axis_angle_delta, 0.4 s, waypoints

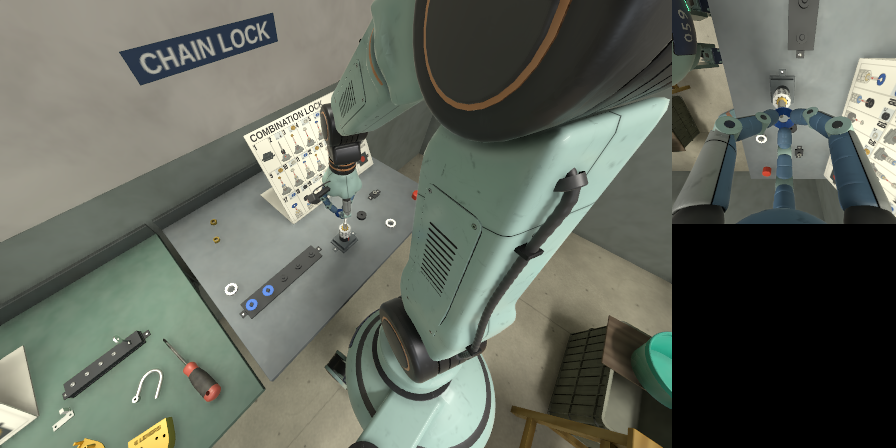R 293 -132 180, 0 1 -100, 87 -49 -1, 16, tips 0 -16 146, 15 9 146, -13 9 147. Base. Camera 23 158 672, 41 -41 -82, -71 -71 0

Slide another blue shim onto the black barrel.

position: -0.2 -1.6 0.2; rotation: -0.50 0.50 -0.71 0.7; gripper: 0.2; thumb: 0.0 1.0 -0.5; index: -1.3 -0.8 -0.7; middle: 1.4 -0.9 -0.8
base: 0.0 0.0 0.0
